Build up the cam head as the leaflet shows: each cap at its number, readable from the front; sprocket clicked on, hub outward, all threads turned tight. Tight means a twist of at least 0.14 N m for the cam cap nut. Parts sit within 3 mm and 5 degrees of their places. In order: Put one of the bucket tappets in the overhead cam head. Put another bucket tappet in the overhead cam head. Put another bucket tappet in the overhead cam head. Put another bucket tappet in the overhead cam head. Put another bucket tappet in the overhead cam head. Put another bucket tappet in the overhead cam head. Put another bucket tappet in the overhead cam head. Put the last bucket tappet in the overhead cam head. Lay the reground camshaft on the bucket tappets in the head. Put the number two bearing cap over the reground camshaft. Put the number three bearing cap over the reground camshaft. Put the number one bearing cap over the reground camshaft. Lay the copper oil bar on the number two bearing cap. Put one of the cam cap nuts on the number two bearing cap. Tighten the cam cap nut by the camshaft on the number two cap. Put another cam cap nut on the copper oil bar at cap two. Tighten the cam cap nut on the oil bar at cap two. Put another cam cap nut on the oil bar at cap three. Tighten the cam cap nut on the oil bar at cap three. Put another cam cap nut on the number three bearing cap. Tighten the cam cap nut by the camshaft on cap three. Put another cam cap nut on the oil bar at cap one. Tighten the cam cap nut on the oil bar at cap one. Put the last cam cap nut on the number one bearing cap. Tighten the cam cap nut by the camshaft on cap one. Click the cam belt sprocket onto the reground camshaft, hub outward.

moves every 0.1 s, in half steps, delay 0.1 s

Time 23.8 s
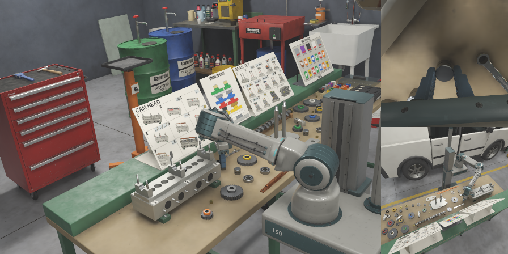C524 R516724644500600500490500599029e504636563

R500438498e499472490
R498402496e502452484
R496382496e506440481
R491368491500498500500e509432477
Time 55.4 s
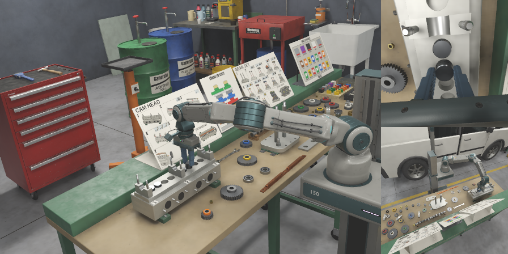C524 R479699608500600500429500571029e535622543

R500520502498500498500
hold
R502502500500500500500
hold
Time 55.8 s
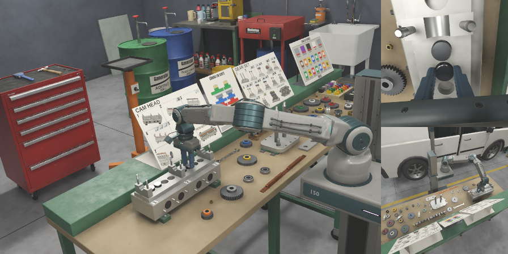C524 R478701608500600499429500571029e534623543

hold
R502500502500500498513
R502498502
R500498500500500500500
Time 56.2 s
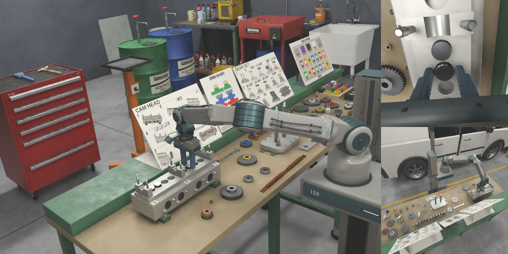C524 R479701608500600500429500571042e534623543

hold
hold
R500500498
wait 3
R500468500
